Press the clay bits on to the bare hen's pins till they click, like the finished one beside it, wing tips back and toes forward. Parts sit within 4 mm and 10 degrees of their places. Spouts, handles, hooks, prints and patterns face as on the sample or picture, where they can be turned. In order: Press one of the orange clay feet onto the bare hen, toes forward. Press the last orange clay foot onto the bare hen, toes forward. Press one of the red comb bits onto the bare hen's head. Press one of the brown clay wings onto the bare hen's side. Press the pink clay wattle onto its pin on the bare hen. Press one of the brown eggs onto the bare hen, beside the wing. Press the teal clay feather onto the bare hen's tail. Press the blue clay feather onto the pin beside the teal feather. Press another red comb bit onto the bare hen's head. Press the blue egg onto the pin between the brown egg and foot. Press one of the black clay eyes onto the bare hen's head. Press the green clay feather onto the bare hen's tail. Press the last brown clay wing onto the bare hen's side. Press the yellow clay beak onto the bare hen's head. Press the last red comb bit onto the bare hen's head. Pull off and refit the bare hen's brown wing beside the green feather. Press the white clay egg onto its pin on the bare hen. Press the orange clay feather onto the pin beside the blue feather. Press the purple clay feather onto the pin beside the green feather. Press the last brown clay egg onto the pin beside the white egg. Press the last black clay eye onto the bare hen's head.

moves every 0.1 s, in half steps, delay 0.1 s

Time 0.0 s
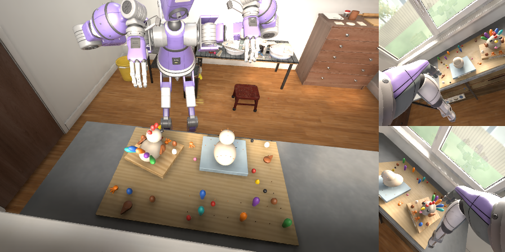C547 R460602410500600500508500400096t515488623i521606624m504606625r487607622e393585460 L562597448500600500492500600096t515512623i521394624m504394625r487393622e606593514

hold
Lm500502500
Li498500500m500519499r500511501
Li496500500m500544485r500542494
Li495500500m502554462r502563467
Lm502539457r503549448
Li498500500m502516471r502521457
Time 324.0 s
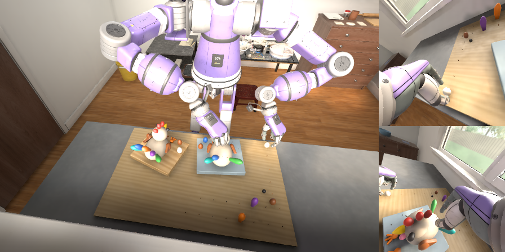C547 R532642363520598504561491421010t515529625i515564625m507544574r490541566e443568405 L594673387500600500444500583019t515477625i515429626m506456574r490460566e648599425

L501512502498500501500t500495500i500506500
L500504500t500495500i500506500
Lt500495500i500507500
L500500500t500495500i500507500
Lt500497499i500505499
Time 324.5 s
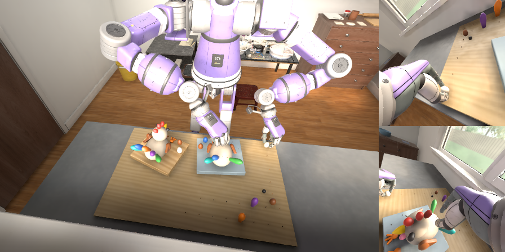C547 R532642363520598504561491421010t515529625i515564625m507544574r490541566e443568405 L594676387500600499444500583009t515471625i515438626m506456574r490460566e648601425

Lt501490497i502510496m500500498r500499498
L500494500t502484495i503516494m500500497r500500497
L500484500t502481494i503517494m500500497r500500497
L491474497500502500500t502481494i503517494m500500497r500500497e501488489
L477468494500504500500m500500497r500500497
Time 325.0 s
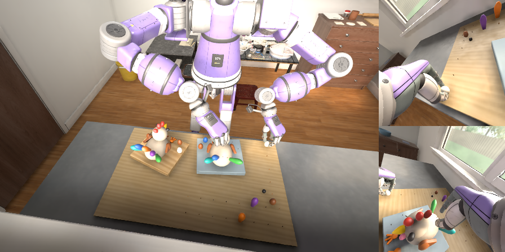C547 R532642363520598504561491421010t515529625i515564625m507544574r490541566e443568405 L593673387500600500444500583000t516460622i517450623m506456571r490460562e648599425

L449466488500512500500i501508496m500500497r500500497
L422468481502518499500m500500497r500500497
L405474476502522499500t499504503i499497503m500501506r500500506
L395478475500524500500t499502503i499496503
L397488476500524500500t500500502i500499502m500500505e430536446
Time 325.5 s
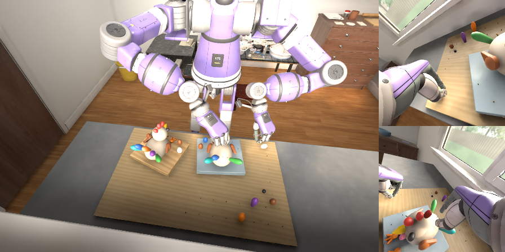C547 R532643363519598504561491421010t515529625i515564625m507544574r490541566e443568405 L576666383500600500456500590000t515462624i517448625m506457571r490460563e641604417

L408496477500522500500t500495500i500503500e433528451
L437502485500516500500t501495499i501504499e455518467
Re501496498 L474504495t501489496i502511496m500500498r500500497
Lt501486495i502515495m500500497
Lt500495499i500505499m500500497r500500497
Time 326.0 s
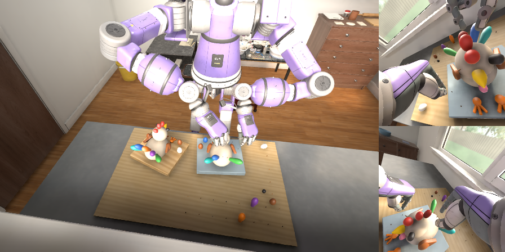C547 R532643363519598504561491421010t515529625i515564625m507544574r490541566e443567405 L560665379501600500468500595000t515458624i517449625m506456572r490460564e627611408

R500500500 L500500500500500500500m500500497r500500497
L504492501t500501500i500499500m500500499r500500499
L511482501501500498500t500513500i499486501m500500502r500500502
L522480504505498488500t501523500i499477500m500500504r500500504
L531488506508498477500t501522500i499478500
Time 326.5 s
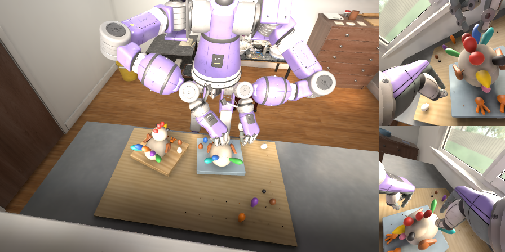C547 R532643363520598504561491421010t515529625i515564625m507544574r490541566e443567405 L562663380502600501468500595002t515466625i516441626m506456572r490460563e628610408

L537496506510496472500t500513499m500500502
L541502505512496469500i499495499
L539508505514496469500e485472465
L542512507513496467500e478442438
L541512505511496467500e470432434
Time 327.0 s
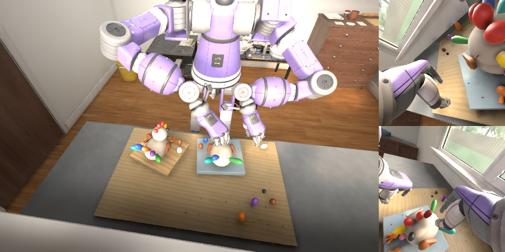C547 R532643363519598504561491421010t515529625i515564625m507544574r490541566e443567405 L573663382527596511465499594029t515484624i515423625m506456574r490460566e626608404

L543516504513496467500e467442443
L538520503513496467500e462458457
L533524505512496469500e461478468
L524524503508498479500e469490480
L516528504507498488500e478498488
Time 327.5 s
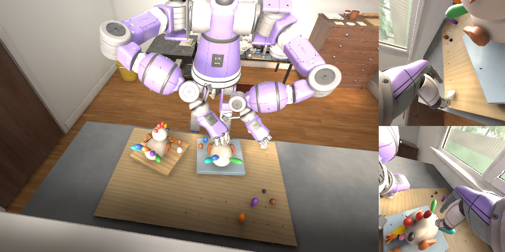C547 R532642363520598504561491421010t515529625i515564625m507544574r490541566e443567405 L583667383551583521461500592029t515484624i515423625m506456574r490460566e618595391

L507518502e488500495
L502508499499500498500
hold
hold
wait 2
L505508503t500496500i500504500
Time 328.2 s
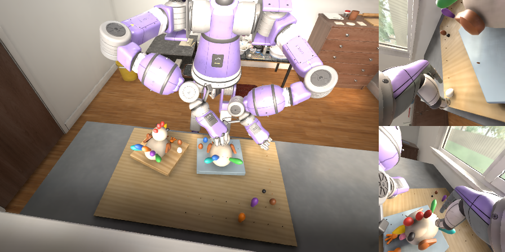C547 R532643363520598504561491421010t515529625i515564625m507544574r490541566e443567405 L585671383554581523461500592029t515484624i515423625m506456574r490460566e614595389

L509518503502500499500t500495500i500505500
L514526506i500505500
L514526506501500498500t500497500
L512524507t500497500i500504500m500500499
L510520505t500500501i500501500m499500500
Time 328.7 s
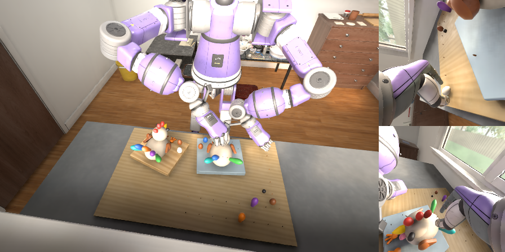C547 R532643363520598504561491421010t515529625i515564625m507544574r490541566e443567405 L588676385555580524461500592021t515479624i515428625m506457574r490460566e615597390

L507512504t500499500i500502500m499500500
Li500499500m500500501
Lt500499500
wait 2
Li500501500
Lt500495500i500505500
hold
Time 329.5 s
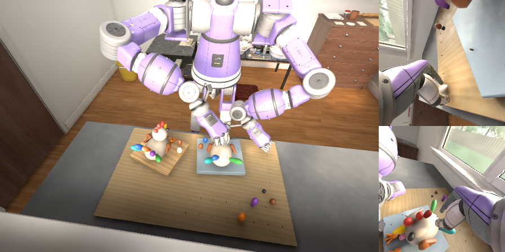C547 R532643363520598504561491421010t515529625i515564625m507544574r490541566e443567405 L589678385555580523461500592019t515477624i515429625m506457575r490460566e616599391

Lt500495500i500505500
Lt500496500i500505500
Lt500496500i500505500
Lt500496500i500505500
Lt500497499i500504499
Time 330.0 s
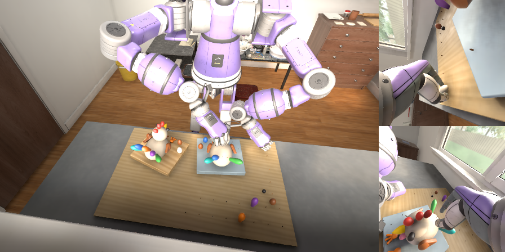C547 R532643363520598504561491421010t515529625i515564625m507544574r490541566e443567405 L589678385555580523461500592009t515471625i515435626m506457575r490460566e616599391

Lt500491497i501510497m500500497r500500498
L500502500t501485495i502515495r500500497
Lt502483494i503516494m500500497r500500497
Lt502483495i503517495m500500497r500500497
Lm500500497r500500497
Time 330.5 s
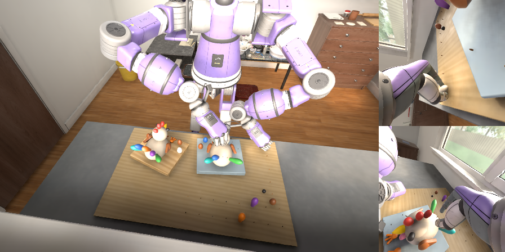C547 R532643363520598504561491421010t515529625i515564625m507544574r490541566e443567405 L589678385555580523461500592007t515469624i516438625m506456571r490460563e616599391

Lm500500497r500500497
L500500500i502516494m500500497r500500497
hold
L500496500m500500497r500499498
L500488500
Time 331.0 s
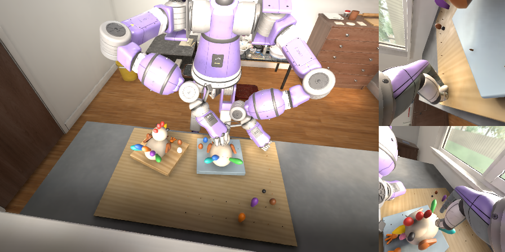C547 R532643363520598504561491421010t515529625i515564625m507544574r490541566e443567405 L589677385555580523461500592007t515470624i515438625m506456566r490459558e616599391

L498480499501502502500m500500497r500499498
L491476497501502504500
L486476496501504510500
L486480496500508523500m500499499r499498499e530472502
L488486495499510532500e545466512
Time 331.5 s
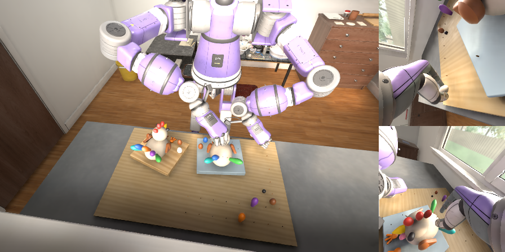C547 R532643363520598504561491421010t515529625i515564625m507544574r490541566e443567405 L587673384552583522463498593007t515470624i515438625m506456563r490458556e617596391

L488488495500512535500e554466520
L488488495500512535500
L486490496500512535500
L484490494498512536500
L484492494499512538500
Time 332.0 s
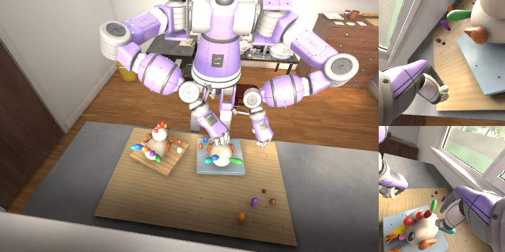C547 R532643363520598504561491421010t515529625i515564625m507544574r490541566e443567405 L582670383526595518476488596008t515470624i515438625m506455563r489456555e630588396

L486494494499512538500
L486494494501512537500
L486494494500512535500e543478541
L486494494498512536500e539480541
L486496496498512536500
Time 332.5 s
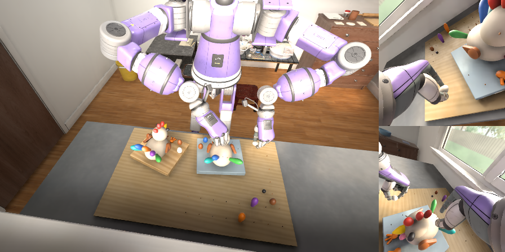C547 R532642363520598504561491421010t515529625i515564625m507544574r490541566e443567405 L577668381497599516491483598008t515470624i515438625m506455563r489456555e643583406

L486498496501512537500
L486496494500512535500
L485498492499512538500
L483498492499512538500
L484500494501512537500
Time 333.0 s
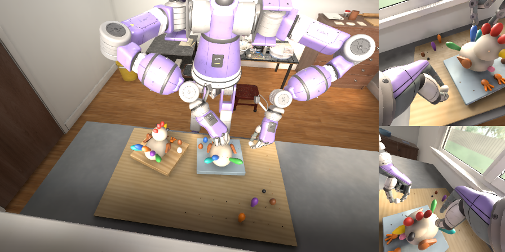C547 R532643363520598504561491421010t515529625i515564625m507544574r490541566e443567405 L572668380465592518509484598008t515470624i515438625m506455563r489456555e651580418

L484500494500512535500
L483500492498512536500
L483500492498512536500
L484500494500512535500
L484502494500512535500
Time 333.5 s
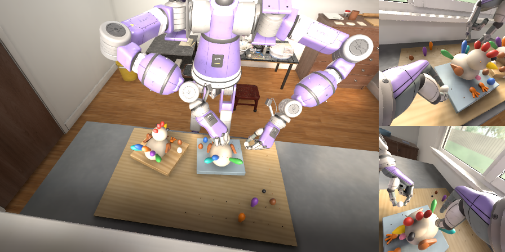C547 R532643363520598504561491421010t515529625i515564625m507544574r490541566e443567405 L566667378440577523524490596008t515470624i515438625m506455563r489456555e652583421

L482504495500512535500
L482506497501512537500
L482506497500510535500e486552510
L483508499498508530500
L484512501498506521500
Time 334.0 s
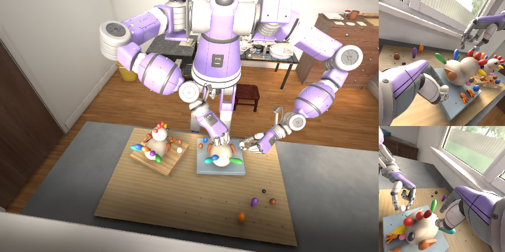C547 R532642363520598504561491421010t515529625i515564625m507544574r490541566e443567405 L562668378424558530535498594008t515470624i515438625m506455563r489456555e650592422

L485510500500504513500
L492506500
hold
hold
hold
L501502498512500505500
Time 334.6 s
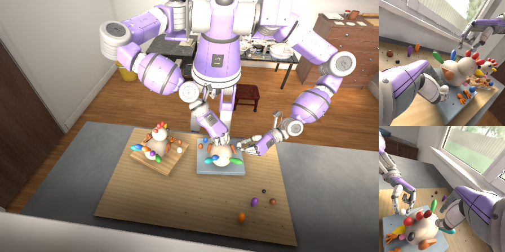C547 R532643363520598504561491421010t515529625i515564625m507544574r490541566e443567405 L559669378421552531537501593008t515470624i515438625m506455563r489456555e648597422

L503506495522500510500
L501506496517500509500
L500506500
L500504500
L500506500
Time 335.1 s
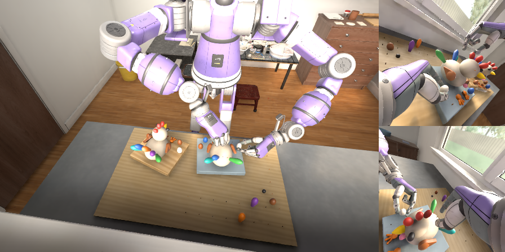C547 R532643363520598504561491421010t515529625i515564625m507544574r490541566e443567405 L559670378418544536537493593008t515470624i515438625m506455563r489456555e646598420

L500506500
L500506500
L500506500
L500508500
hold
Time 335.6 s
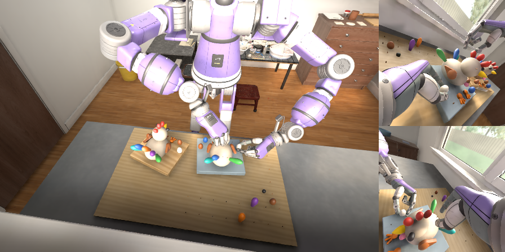C547 R532643363520598504561491421010t515529625i515564625m507544574r490541566e443567405 L559672378418544536537493593008t515470624i515438625m506455563r489456555e645599420

hold
hold
L500502500t501491498i501508498
Lt499500500i500501500
Lt500501500i500499500
Lt500501500i500499500
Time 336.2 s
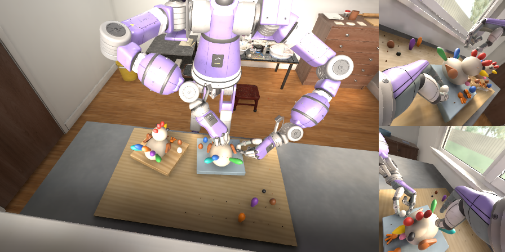C547 R532643363520598504561491421010t515529625i515564625m507544574r490541566e443567405 L559672378418544536537493593009t515471624i515437625m506455563r489456555e645600419

Lt500502500i500498500
Lt500502500i500497500
L500496500t500504500i500496500
L500490500t500503500m500501504r500502504
L500482500m500502507r500501505
